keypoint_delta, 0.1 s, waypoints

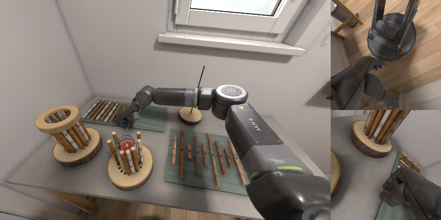R -163 469 395, 1 100 0, -100 1 8, 7, tips 15 31 125, 16 62 125, 6 44 74, -10 40 66, -21 39 60. L -297 631 -65, -48 88 -4, -88 -48 2, 96, tips 15 12 123, 21 -106 124, 4 -106 125, -13 -107 122, -28 -104 102. Base. Head -24 32. Camera 1270, 5 65 76, 100 -7 0

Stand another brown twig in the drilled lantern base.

R500500500494500501507500500t500506500i500496501m500500499r500500499l500500500 L501500500499499500499500500 B499500500 E501501
